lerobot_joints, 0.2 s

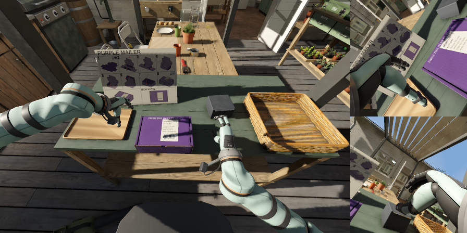R joints 4 34 -42 139 -35 -72 100, 413 -149 172, 82 13 -56, 57 -21 79, 40, tips 13 13 104, 18 66 105, 3 65 105. L joints 49 69 -41 128 75 -84 75, 463 198 174, 5 -1 -100, -95 30 -5, 80, tips 13 7 104, 18 -85 105, 3 -85 105. Torso joints 257. Base. Head 0 45. Camera 130 0 578, 63 0 -78, 0 -100 0
{"right_j1.pos": 3.8, "right_j2.pos": 33.6, "right_j3.pos": -41.5, "right_j4.pos": 139.5, "right_j5.pos": -35.1, "right_j6.pos": -72.3, "right_j7.pos": 100.3, "right_grip.pos": 49, "right_thumb_x.pos": 12.7, "right_thumb_y.pos": 13.4, "right_thumb_z.pos": 104.1, "right_index_x.pos": 17.9, "right_index_y.pos": 66.0, "right_index_z.pos": 104.8, "right_middle_x.pos": 3.3, "right_middle_y.pos": 65.3, "right_middle_z.pos": 105.0, "left_j1.pos": 49.0, "left_j2.pos": 69.0, "left_j3.pos": -41.4, "left_j4.pos": 128.5, "left_j5.pos": 74.5, "left_j6.pos": -83.6, "left_j7.pos": 74.9, "left_grip.pos": 99, "left_thumb_x.pos": 12.5, "left_thumb_y.pos": 7.1, "left_thumb_z.pos": 104.3, "left_index_x.pos": 17.8, "left_index_y.pos": -85.5, "left_index_z.pos": 105.5, "left_middle_x.pos": 2.9, "left_middle_y.pos": -85.3, "left_middle_z.pos": 105.0, "t1.pos": 257.0, "forward.pos": 0.0, "left.pos": 0.0, "turn_left.pos": 0.0, "pan.pos": -0.1, "tilt.pos": 44.7}

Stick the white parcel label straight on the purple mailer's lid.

{"done": true}
